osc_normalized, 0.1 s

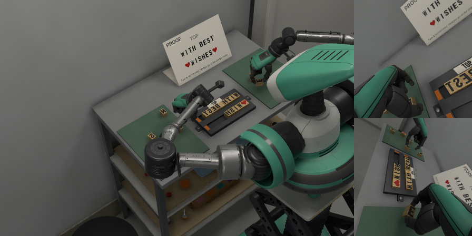R 446 -181 925, -1 0 -100, 47 88 -1, 13, tips 15 27 124, 15 65 125, 6 45 63, -10 42 56, -22 42 51. L 492 154 918, 0 0 -100, -100 -4 0, 29, tips 15 -16 124, 15 -77 126, 6 -43 74, -10 -40 65, -22 -40 58. Base. Camera -522 901 2315, 55 -38 -75, -61 -79 -5

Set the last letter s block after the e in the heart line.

[-0.012, 0.110, 0.000, 0.000, -0.001, 0.273, 1.00, 0.000, 0.000, 0.000, 0.000, 0.000, 0.000, 0.000, 0.000, 0.000, 0.000, 0.000, 0.000, 0.000, 0.000, 0.000, 0.028, 0.160, -0.004, 0.000, 0.001, 0.022, 0.40, 0.000, 0.000, 0.000, 0.000, 0.000, 0.000, 0.000, 0.000, 0.000, 0.000, 0.000, 0.000, 0.006, 0.002, 0.009, 0.000, 0.000, 0.000]
